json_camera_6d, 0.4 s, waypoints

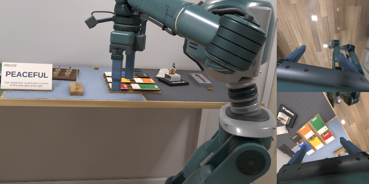R 6 -233 1494, -8 95 29, -21 26 -94, 110. L -37 -30 857, -8 95 29, 21 -26 94, 110. Base. Camera 1264, 8 -95 -29
{"right": {"position": [0.006, -0.233, 1.494], "rotation": [0.974, 0.136, -0.182, -0.213, 0.264, -0.941], "gripper": 0.110}, "left": {"position": [-0.037, -0.030, 0.857], "rotation": [-0.973, -0.139, 0.182, 0.214, -0.264, 0.940], "gripper": 0.110}, "base": [0.000, 0.000, 0.000]}

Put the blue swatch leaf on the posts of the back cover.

{"right": {"position": [0.006, -0.233, 1.494], "rotation": [0.974, 0.137, -0.182, -0.213, 0.263, -0.941], "gripper": 0.110}, "left": {"position": [-0.038, -0.030, 0.857], "rotation": [-0.973, -0.138, 0.183, 0.214, -0.264, 0.941], "gripper": 0.110}, "base": [0.008, -0.046, 0.147]}
